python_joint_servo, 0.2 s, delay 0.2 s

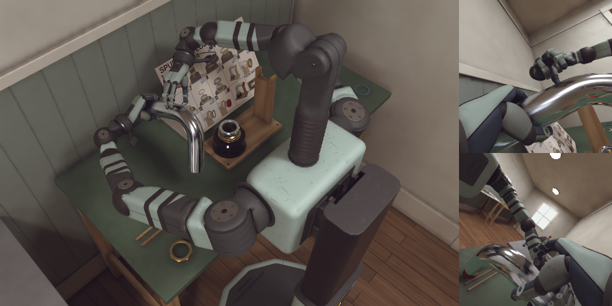R joints 105 22 68 62 17 -77 -97, 516 -15 1089, -33 38 -87, -21 87 45, 72, tips 13 -3 105, 20 82 105, 5 82 105, -8 34 56. L joints 72 21 82 45 -38 -64 -45, 578 0 1041, -32 -86 -39, -42 50 -76, 24, tips 11 -12 103, 14 -52 104, 3 -46 104, -10 -47 100. Torso joints 755. Base. Camera -239 533 2013, 43 -44 -79, -72 -70 0
right.servo_j([1.824, 0.390, 1.183, 1.080, 0.299, -1.338, -1.702])
right.gripper.move(0.072)
right.move_thumb(0.013, -0.003, 0.105)
right.move_index(0.020, 0.082, 0.105)
right.move_middle(0.005, 0.082, 0.105)
right.move_ring(-0.008, 0.034, 0.056)
left.servo_j([1.259, 0.365, 1.427, 0.790, -0.667, -1.124, -0.781])
left.gripper.move(0.024)
left.move_thumb(0.011, -0.012, 0.103)
left.move_index(0.014, -0.052, 0.104)
left.move_middle(0.003, -0.046, 0.104)
left.move_ring(-0.010, -0.047, 0.100)
torso.move(0.755)
base.move(0.000, 0.000, 0.000)

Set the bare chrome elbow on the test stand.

right.servo_j([1.784, 0.397, 1.180, 1.147, 0.278, -1.261, -1.714])
right.gripper.move(0.074)
right.move_thumb(0.013, -0.004, 0.104)
right.move_index(0.020, 0.083, 0.105)
left.servo_j([1.263, 0.368, 1.426, 0.796, -0.664, -1.119, -0.773])
left.gripper.move(0.010)
left.move_thumb(0.016, -0.038, 0.098)
left.move_index(0.017, -0.031, 0.095)
left.move_middle(0.003, -0.043, 0.102)
left.move_ring(-0.010, -0.046, 0.100)
